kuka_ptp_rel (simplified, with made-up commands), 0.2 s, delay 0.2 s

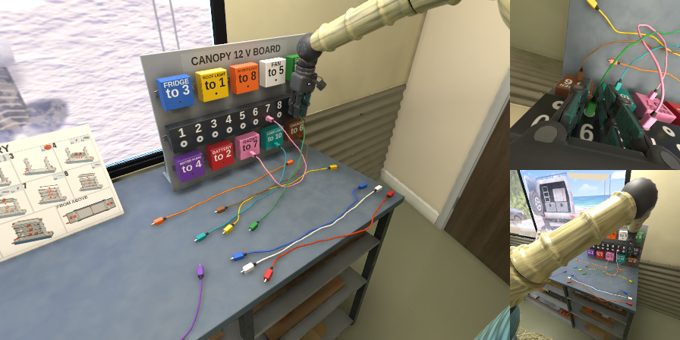R joints 130 43 16 72 -46 -55 6, 869 -605 1059, 16 -1 -99, 12 99 1, 25. Torso joints 707. Camera 231 161 1439, 64 -54 -55, -66 -75 -3

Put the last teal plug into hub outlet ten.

PTP_REL {A1 -0.03, A2 -0.12, A3 0.03, A4 0.01, A5 0.06, A6 0.02, A7 0.09}
GRIP(26.0)
